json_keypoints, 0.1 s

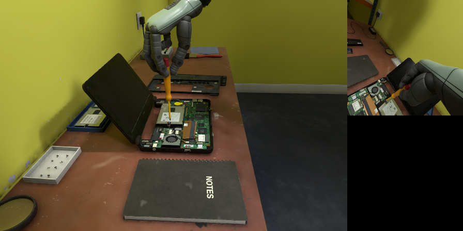R 270 472 171, -2 6 -100, -42 91 7, 4, tips 19 45 148, 31 65 149, 9 70 150, -14 52 67. Camera -289 379 359, 86 13 -49, 13 -99 -4
{"arm": {"points": [272.7, 463.9, 290.9, 275.1, 460.8, 170.4, 265.3, 482.3, 172.0], "thumb": [18.9, 44.6, 147.9], "index": [31.1, 65.2, 149.1], "middle": [8.5, 69.6, 149.7], "ring": [-13.5, 51.8, 67.4]}}

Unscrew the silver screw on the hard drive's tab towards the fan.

{"arm": {"points": [268.0, 463.4, 289.8, 270.5, 462.3, 169.4, 267.0, 481.9, 170.8], "thumb": [20.5, 60.5, 142.7], "index": [28.9, 57.4, 146.1], "middle": [8.1, 59.8, 145.1], "ring": [-13.5, 51.4, 67.7]}}
